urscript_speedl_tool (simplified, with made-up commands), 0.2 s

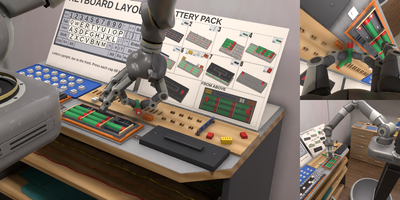R -28 542 1082, -19 98 3, -97 -19 -12, 10, tips 0 -19 158, 30 99 174, 0 15 160, -30 98 175. Base. Camera 589, 1 43 90, 100 -2 0

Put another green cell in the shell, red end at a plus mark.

speedl(in_tool([0.097, 0.103, 0.016, -0.02, 0.23, -1.68]), a=5)
rq_move(255)
set_thumb([0.000, 0.000, 0.000])
set_index([0.000, -0.008, 0.001])
set_middle([0.000, 0.000, 0.000])
set_ring([0.000, -0.006, -0.002])
set_base([0.000, 0.000, 0.00])
